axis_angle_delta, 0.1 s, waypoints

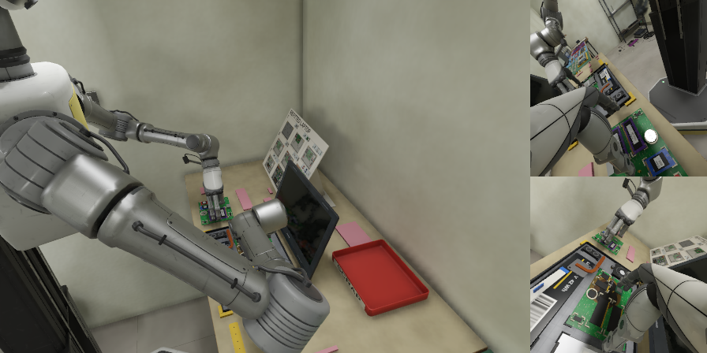R 478 -48 899, 1 2 -100, 29 96 2, 97, tips 10 -5 134, 26 108 136, 7 109 135, -11 43 71. L 438 231 898, 1 3 -100, 27 96 3, 98, tips 9 5 134, 25 -109 136, 7 -110 136, -10 -43 71. Base. Camera 153 -720 1602, 40 75 -52, 86 -50 -6

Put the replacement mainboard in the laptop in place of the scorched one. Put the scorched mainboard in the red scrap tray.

right position: 0.1 0.0 -0.1; rotation: -0.18 -0.28 -0.94 0.3; gripper: 8.0; thumb: 0.2 1.0 0.0; index: 0.0 -0.9 0.0; middle: 0.0 -1.0 0.0; ring: 0.0 0.0 0.0
left position: 0.1 -0.1 -0.1; rotation: 0.56 0.62 0.55 0.6; gripper: 8.1; thumb: 0.2 -0.9 0.0; index: 0.0 1.0 0.0; middle: 0.0 1.0 0.0; ring: 0.0 0.0 -0.1
base: 0.0 0.0 0.0
